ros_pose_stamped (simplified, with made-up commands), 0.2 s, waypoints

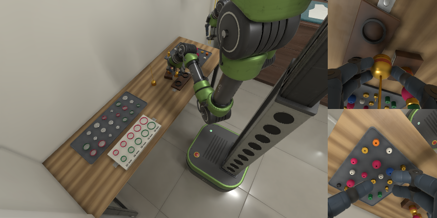R 409 -363 981, 12 12 -98, -73 69 0, 24, tips 0 -21 129, 12 20 131, -12 20 131. L 460 -47 896, 10 -25 -96, 93 37 0, 25, tips 0 21 145, 12 -21 146, -12 -21 146. Base. Camera 29 603 1629, 38 -42 -82, -82 -57 -8
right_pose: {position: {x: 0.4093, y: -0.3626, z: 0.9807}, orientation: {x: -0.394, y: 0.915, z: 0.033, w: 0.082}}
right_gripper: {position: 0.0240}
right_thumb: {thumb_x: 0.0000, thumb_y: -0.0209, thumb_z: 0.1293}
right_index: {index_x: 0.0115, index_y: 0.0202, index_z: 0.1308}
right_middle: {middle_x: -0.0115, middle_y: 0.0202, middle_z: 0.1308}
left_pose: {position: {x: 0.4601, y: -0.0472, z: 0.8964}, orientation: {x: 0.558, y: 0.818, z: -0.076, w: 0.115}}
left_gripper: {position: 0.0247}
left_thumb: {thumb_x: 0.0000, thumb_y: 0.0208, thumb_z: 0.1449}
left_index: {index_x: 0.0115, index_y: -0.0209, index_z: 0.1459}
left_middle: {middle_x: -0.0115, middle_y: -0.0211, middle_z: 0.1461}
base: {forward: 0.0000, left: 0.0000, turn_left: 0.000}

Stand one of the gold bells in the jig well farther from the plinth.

right_thumb: {thumb_x: 0.0000, thumb_y: -0.0211, thumb_z: 0.1293}
right_index: {index_x: 0.0115, index_y: 0.0204, index_z: 0.1304}
right_middle: {middle_x: -0.0115, middle_y: 0.0204, middle_z: 0.1304}
left_pose: {position: {x: 0.4321, y: -0.0971, z: 0.8898}, orientation: {x: 0.558, y: 0.818, z: -0.080, w: 0.114}}
left_gripper: {position: 0.0097}
left_thumb: {thumb_x: 0.0000, thumb_y: 0.0164, thumb_z: 0.1433}
left_index: {index_x: 0.0115, index_y: -0.0175, index_z: 0.1454}
left_middle: {middle_x: -0.0115, middle_y: -0.0170, middle_z: 0.1452}
